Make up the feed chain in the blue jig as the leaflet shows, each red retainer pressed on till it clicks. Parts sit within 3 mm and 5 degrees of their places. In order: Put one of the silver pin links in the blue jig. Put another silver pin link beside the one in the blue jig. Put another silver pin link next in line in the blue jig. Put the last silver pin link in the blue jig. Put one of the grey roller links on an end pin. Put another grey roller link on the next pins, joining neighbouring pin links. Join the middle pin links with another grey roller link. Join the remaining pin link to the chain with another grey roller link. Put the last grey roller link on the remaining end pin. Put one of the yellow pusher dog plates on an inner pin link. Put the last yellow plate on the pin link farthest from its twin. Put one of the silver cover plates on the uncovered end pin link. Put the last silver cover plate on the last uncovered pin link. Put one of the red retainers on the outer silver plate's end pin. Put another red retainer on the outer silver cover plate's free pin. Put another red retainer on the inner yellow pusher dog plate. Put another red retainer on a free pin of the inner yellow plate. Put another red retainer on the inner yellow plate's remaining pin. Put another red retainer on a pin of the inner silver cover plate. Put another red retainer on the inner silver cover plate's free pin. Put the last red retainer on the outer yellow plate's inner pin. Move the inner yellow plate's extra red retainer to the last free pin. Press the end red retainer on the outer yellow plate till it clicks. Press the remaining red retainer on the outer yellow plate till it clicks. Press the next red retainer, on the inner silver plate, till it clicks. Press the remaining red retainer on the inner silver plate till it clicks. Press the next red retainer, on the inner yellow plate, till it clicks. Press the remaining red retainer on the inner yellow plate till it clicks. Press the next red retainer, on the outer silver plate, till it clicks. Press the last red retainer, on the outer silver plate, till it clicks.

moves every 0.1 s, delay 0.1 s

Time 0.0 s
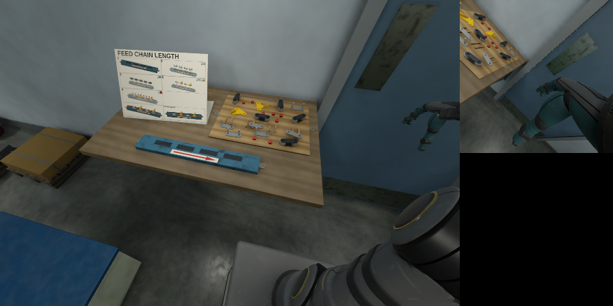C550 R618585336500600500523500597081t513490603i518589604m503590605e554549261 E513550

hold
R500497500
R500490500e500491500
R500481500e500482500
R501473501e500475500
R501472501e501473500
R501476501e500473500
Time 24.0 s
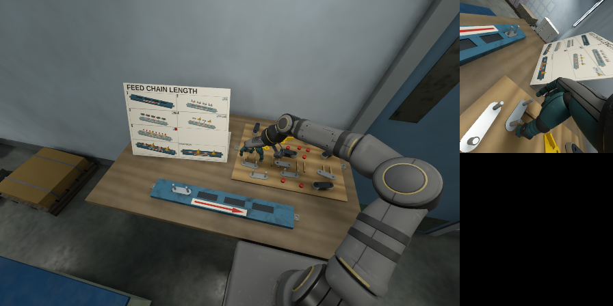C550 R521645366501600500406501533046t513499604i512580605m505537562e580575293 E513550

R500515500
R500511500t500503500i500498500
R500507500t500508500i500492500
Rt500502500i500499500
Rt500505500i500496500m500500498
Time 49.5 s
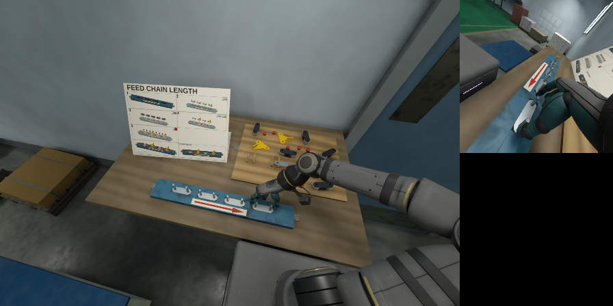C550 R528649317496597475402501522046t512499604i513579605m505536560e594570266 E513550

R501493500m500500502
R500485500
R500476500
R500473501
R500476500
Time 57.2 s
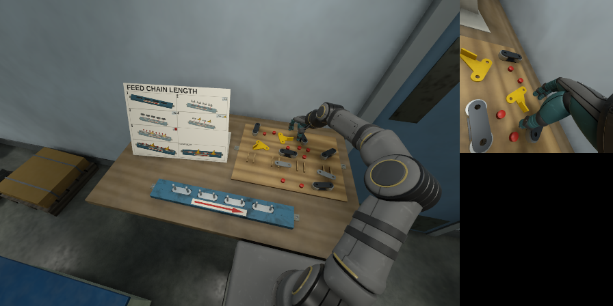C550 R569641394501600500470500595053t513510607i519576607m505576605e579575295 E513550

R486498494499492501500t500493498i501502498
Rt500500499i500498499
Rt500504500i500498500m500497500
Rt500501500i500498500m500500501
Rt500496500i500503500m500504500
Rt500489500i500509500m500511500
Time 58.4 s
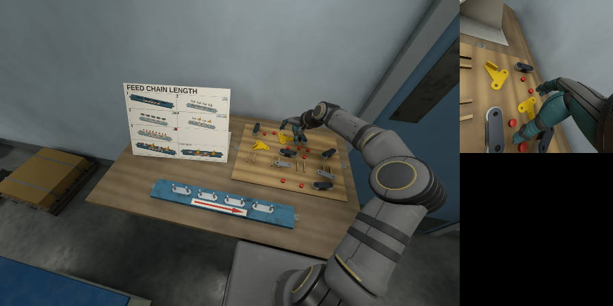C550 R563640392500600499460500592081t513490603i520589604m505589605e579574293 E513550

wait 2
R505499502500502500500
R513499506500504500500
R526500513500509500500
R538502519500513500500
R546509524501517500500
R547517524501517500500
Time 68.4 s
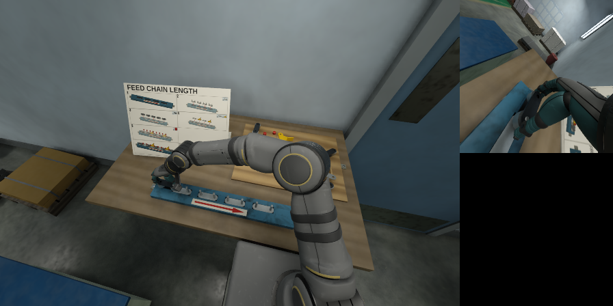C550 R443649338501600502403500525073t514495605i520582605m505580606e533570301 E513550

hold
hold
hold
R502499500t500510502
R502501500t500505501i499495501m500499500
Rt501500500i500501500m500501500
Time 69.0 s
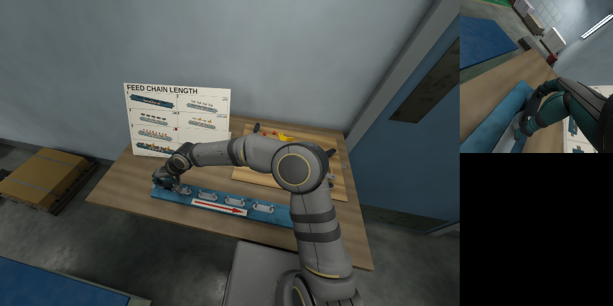C550 R443650338501600502403500525073t513495605i520582605m505580606e533570302 E513550

R501501500t500499500
Rt500498499i500501500m500502500
Rt500498499i500502500m500503500
Rt500498499i500502500m500503500
Rt500499500i500502500m500503500
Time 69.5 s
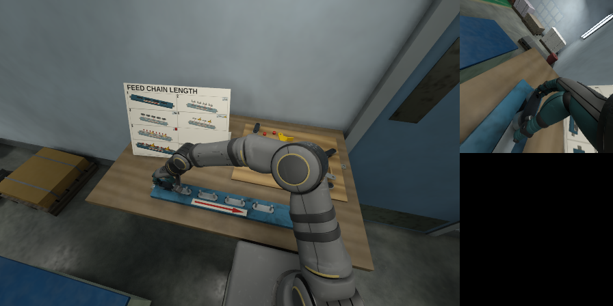C550 R443650338501600502403500525079t513493604i520586605m505583606e533571302 E513550

Rm500504499
R501496500i500501500
R501490500
R503481500500501500500t500498500i500502500m500503500
R507470501500503500500
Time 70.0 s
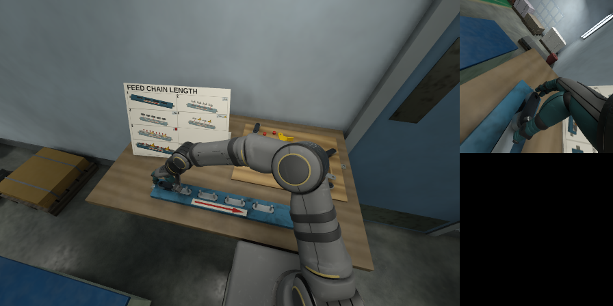C550 R443648338501600502403500525081t513491604i520588605m505588605e533570301 E513550

R517467504500507500500
R530471507500512501500
R545481511500518500500t500499500
R558490514500523500500
R566496517499527500500
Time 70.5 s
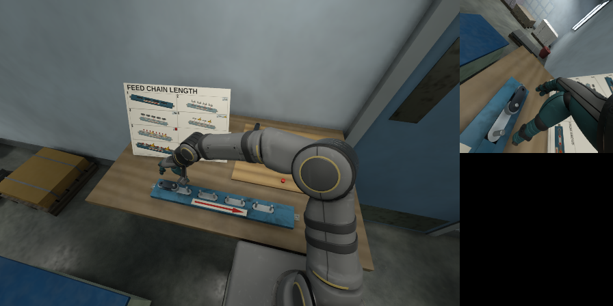C550 R453638341500600503408499539081t513489603i520589604m505589605e539562295 E513550

R570499518499529500500
R572500518499530500500
R572500518500530500500
R572499517500530500500
R572499517500530500500
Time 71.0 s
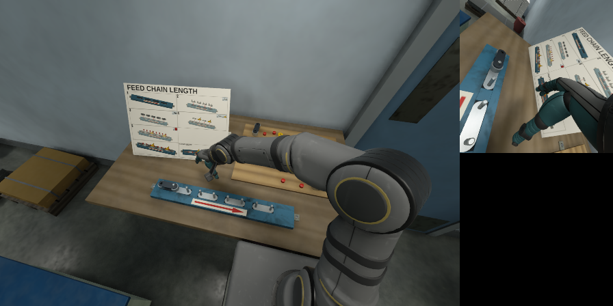C550 R482638348500600502432499574081t513489603i520589604m505589605e545552280 E513550

R572499518499530499500
R572499518499530499500
R571499518499529500500
R571499517500529500500
R572499518500529500500
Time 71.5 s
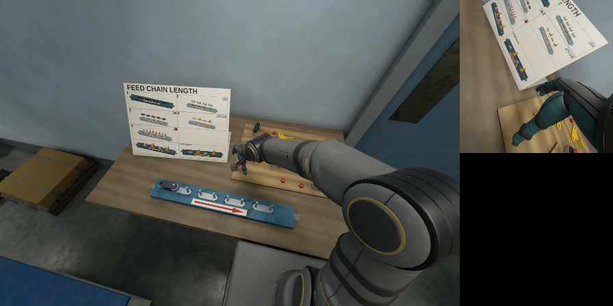C550 R515638356500600500474500597081t513489603i520589604m505589605e546548269 E513550

R572499518500530499500
R572500518500530500500
R571500517500530500500
R572500518500530500500
R572499518500530499500
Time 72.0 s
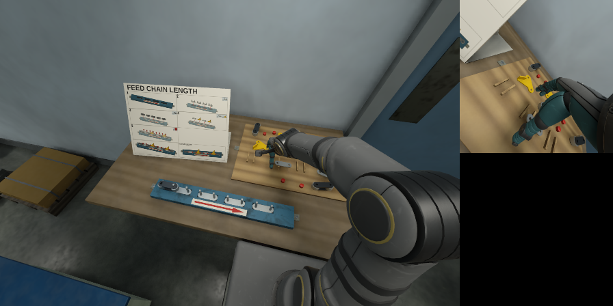C550 R542638363500600500513500599081t513489603i520589604m505589605e547548270 E513550

R572499518500529499500
R572499518500529499500
R571500518500530500500
R572500519500530500500e515514526
R571501519500530499500
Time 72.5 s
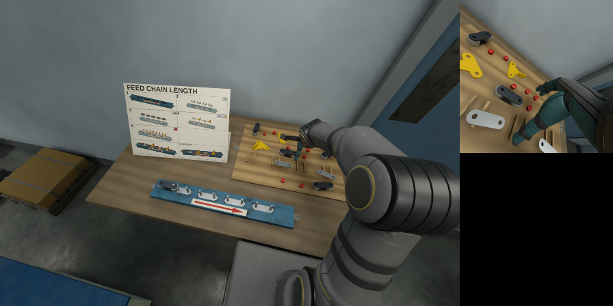C550 R574637371499600500557501582081t513489603i520589604m505589605e551552280 E513550

R572502518500530499500
R569509517500528499500
R563519516501526500500
R551525513501521500500
R537525510500516499500
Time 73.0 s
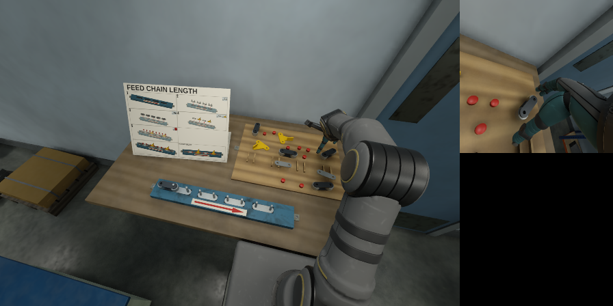C550 R600641377499600500583501556081t513489603i520589604m505589605e557560291 E513550

R523518506500509499500
R511511503
hold
hold
hold
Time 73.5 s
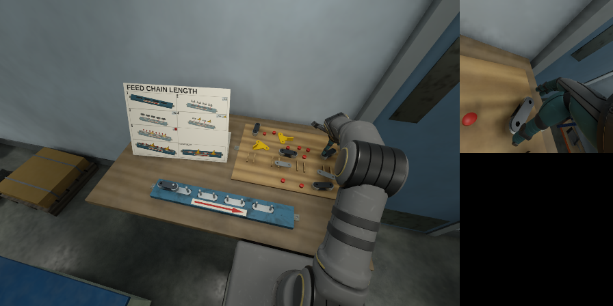C550 R608647378500600500589500546081t513489603i520589604m505589605e560567297 E513550

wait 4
R500499500500501500500
R500500500
hold
hold
R500500500
hold
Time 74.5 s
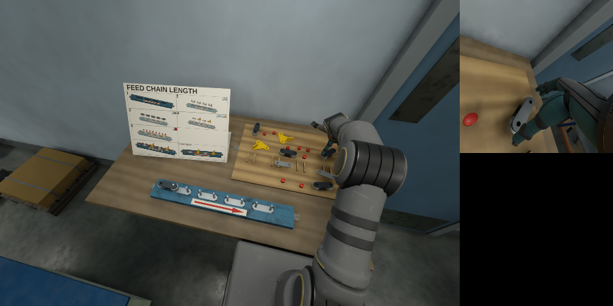C550 R608647379500600500589500546081t513489603i520589604m505589605e560567298 E513550

hold
R500503500
R499507499
R498512498
R498515498
R499515499
R500511500t500504501i500495501m500497500
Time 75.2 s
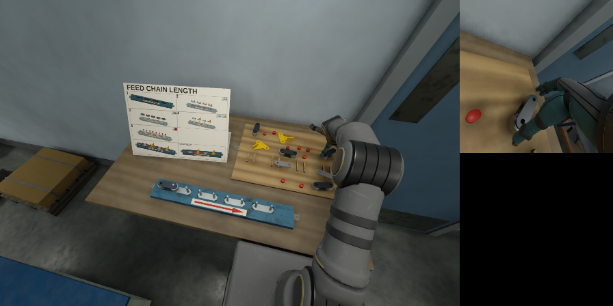C550 R607651378500600500589500546081t513489603i520589604m505589605e559568299 E513550

R500507500t500510501i500489501m500492500
R501504500t500513501i500488501m500489500
Rt500508501i500499500m500499500
Rt500504502i499499501
Rt501509503i499496501m500499500
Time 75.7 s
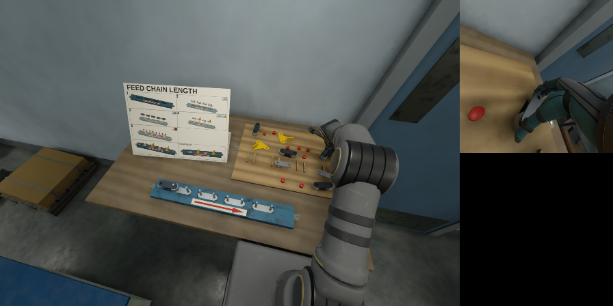C550 R607654378500600500589500546076t513495605i521583605m505584605e559569300 E513550

R501501500t500511502i499492502m500494501
Rm500495501
Rt500513502i499490501m500494500
hold
Ri499492501
hold
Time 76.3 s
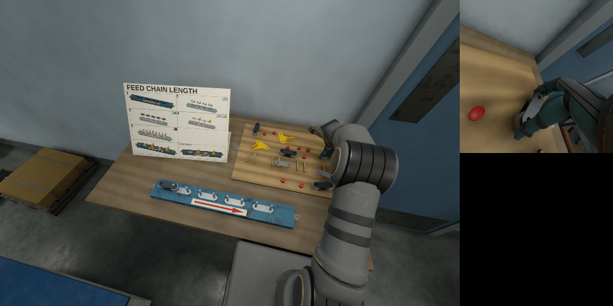C550 R607654378500600500589500546073t513496605i521581606m504583606e559569300 E513550

hold
R495495498501497500500
R489489496501494500500
R476477492501488500500
R465467488500482500500
R452463483500476500500
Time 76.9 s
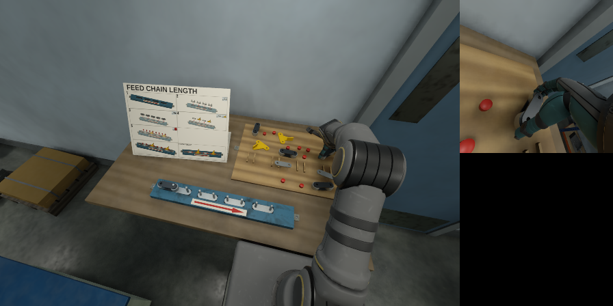C550 R602650377500600501585500553073t513496605i521581606m504583606e558566297 E513550

R443467480500472500500
R438477479500469500500
R436487478499467500500
R436494478499467500500i498492501m502494500
R435497478499467500500
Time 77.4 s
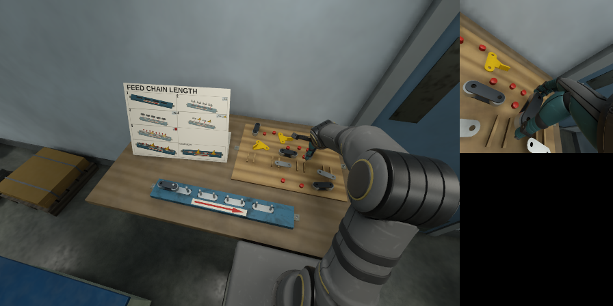C550 R575639368500600500551500586073t513496605i521581606m504583605e552551278 E513550

R435498478500467501500
R435499478500467501500
R436499479500468501500
R436500479500468500500
R436500479500468500500
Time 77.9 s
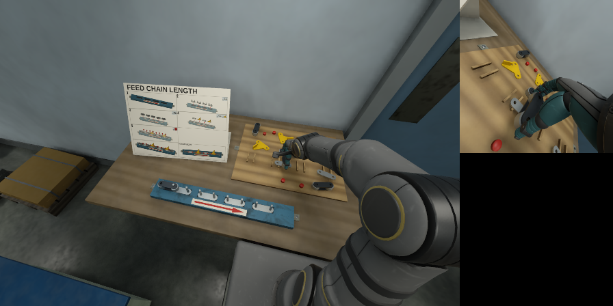C550 R548639359500600500507500600073t513496605i521581606m505583605e549548267 E513550

R436500479499467500500
R435499479499467500500e504499494
R435499480499467501500i498495500m501493500e507500499
R435499479500467501500e510502504
R435499479500467501500
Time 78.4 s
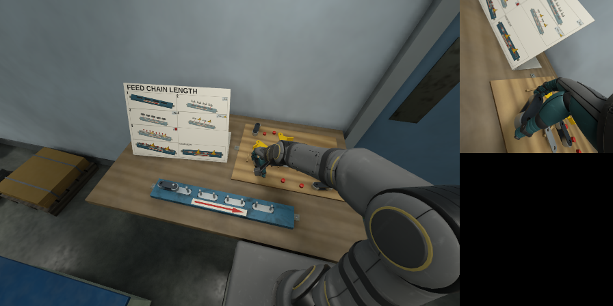C550 R521639349501600500461501592072t513497605i520579606m505583605e550547265 E513550

R435498479500467501500
R435498479500467501500
R435498479499467501500
R435499479499467501500
R435499479500467501500
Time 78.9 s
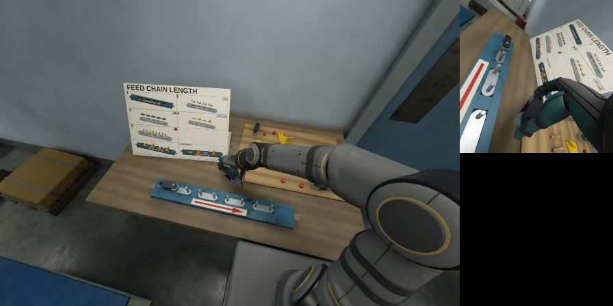C550 R497639341501600500426501567072t513497605i520579606m505583605e553549270 E513550

R436499479500468501500
R442499481500471501500
R450499483500474501500
R463499488500481501500
R475498492500487501500
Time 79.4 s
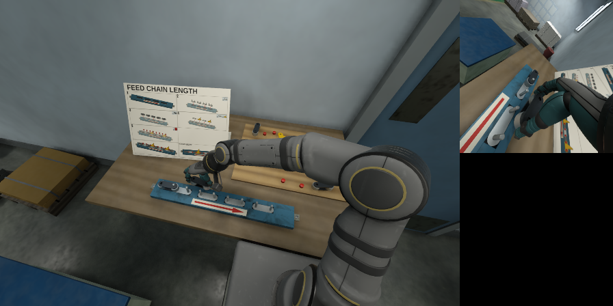C550 R472639333501600500404501530072t513497605i520579606m505583605e552554284 E513550

R487498495
Rt501511502i499495501m500493501
hold
hold
hold
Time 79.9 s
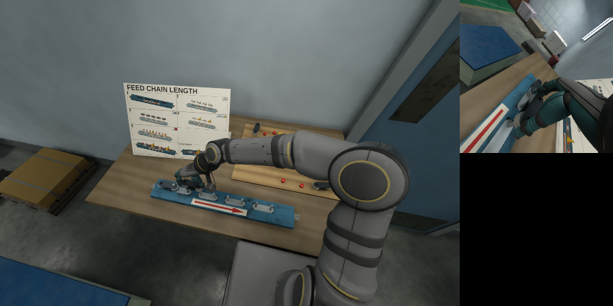C550 R467639332500600500402500522072t513497605i520579606m505583606e550557288 E513550

hold
Rt499511502
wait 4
R501498501
hold
hold
Rt499510502i500495501
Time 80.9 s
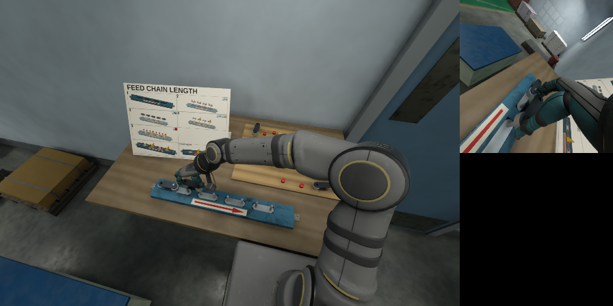C550 R467639332500600500402500522072t513496605i520579606m505583606e550557288 E513550

hold
hold
R501500499501498500500
R501502498503496500500t501507500i500498499m500498499
R501503497504495500500t501498499i500502499m500502499
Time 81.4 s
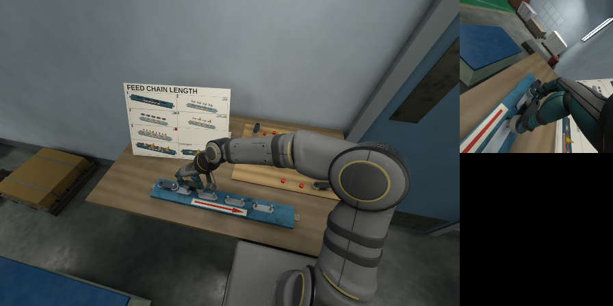C550 R467639332500600500402500521059t512505607i520575607m505578606e550557288 E513550

R501504497504495500500t501497499i500502499
Rt500498499i500501500m500499500
R502502500502498500500i500499500m500498500
Rt500501500
hold
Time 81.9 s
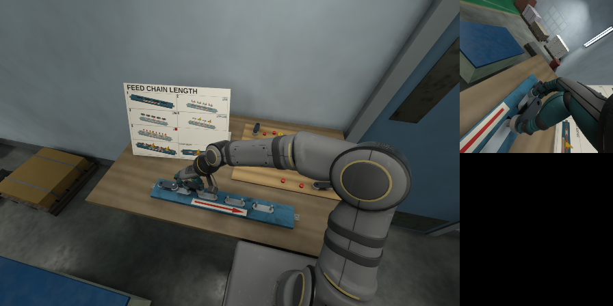C550 R467640331500600505401499515061t513504606i520575606m505580605e551557288 E513550

Rt500502500i500499500m500497500
hold
hold
Ri500499500
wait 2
R501499500
Ri500499500
hold
Rt500502500m500497500
R501499500
hold
Ri500499500m500496500
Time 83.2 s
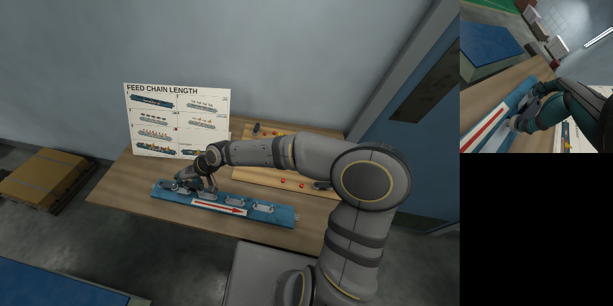C550 R467640331500600505401499515058t513506606i520574606m505579605e551557288 E513550

hold
Ri500499500
Rt500500499i500501500m500498500
Rt500493500i500507501m500503501
Rt500486499i500511500m500509501
Rt500485498i500511499m500511500
Ri500509498
hold
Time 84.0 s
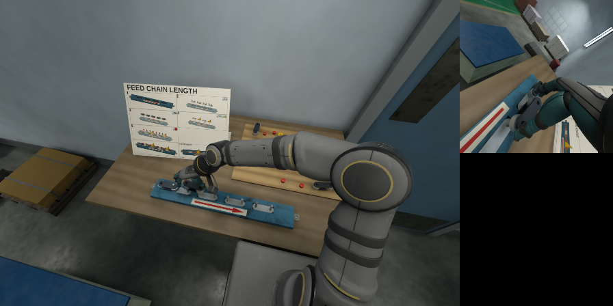C550 R467640331500600505401499515081t513492604i520586605m505589606e551557288 E513550

hold
hold
Rt500499500
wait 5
R502497501498502502500
R503494503496504504500
R504492504492507507500
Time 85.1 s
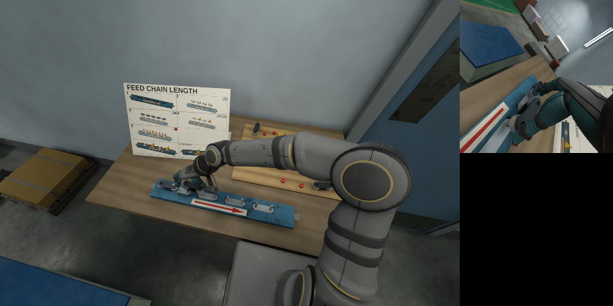C550 R467639331499600504401499517081t513489603i520588605m505590605e552557288 E513550

R504492506490509510500
R504495505490509510500
R503497504493507508500
R502499502
hold
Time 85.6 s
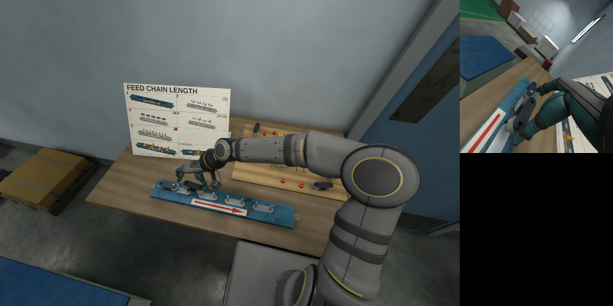C550 R468637333488599494404490527081t513489603i520588605m505590605e557560290 E513550

R501500500499500501500
hold
R501499500
hold
hold
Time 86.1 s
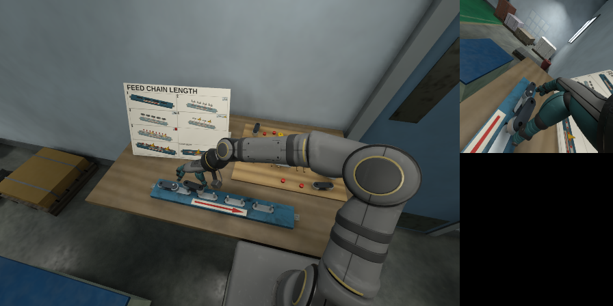C550 R468637333486599492405489529081t513489603i520588605m505590605e558560291 E513550

R501502500
R501506500
R501511500
R501514500
R501513500
R501510500t500504501i500497501m500497500
